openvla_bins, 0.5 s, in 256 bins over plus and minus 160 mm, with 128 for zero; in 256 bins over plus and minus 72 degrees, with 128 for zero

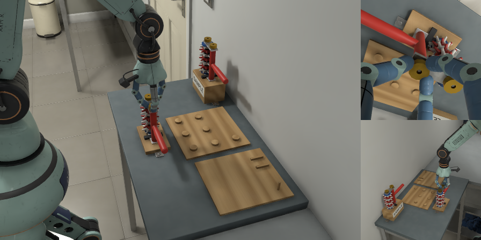R -83 -46 1071, 1 79 61, -29 -58 76, 19, tips 0 -18 147, 14 7 146, -11 15 146. Base. Camera 771, 0 -79 -61

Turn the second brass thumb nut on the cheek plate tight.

129 129 128 128 111 115 7 128 125 129 133 128 130 125 132 131 128 128 128
